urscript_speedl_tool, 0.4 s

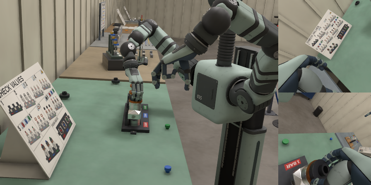R 11 408 1290, 0 100 1, 35 1 -94, 44, tips 12 12 104, 18 67 105, 3 68 105, -10 61 102. L 102 232 849, 1 100 0, 98 -1 -18, 66, tips 13 0 105, 20 -79 106, 5 -78 106, -8 -34 55. Base. Camera 547, 2 29 96, 100 -5 0

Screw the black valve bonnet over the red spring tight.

speedl(in_tool([0.000, 0.000, 0.000, 0.00, 0.00, 0.00]), a=5) # right
rq_move(109) # right
set_thumb([-0.024, -0.098, 0.033]) # right
set_index([0.004, 0.057, 0.012]) # right
set_middle([0.000, 0.041, 0.010]) # right
set_ring([-0.002, 0.009, 0.002]) # right
speedl(in_tool([0.000, 0.000, 0.000, 0.00, 0.00, 0.00]), a=5) # left
rq_move(46) # left
set_thumb([0.000, 0.000, 0.000]) # left
set_index([0.000, 0.000, 0.000]) # left
set_middle([0.000, 0.000, 0.000]) # left
set_ring([0.000, 0.000, 0.000]) # left
set_base([0.000, 0.000, 0.000])
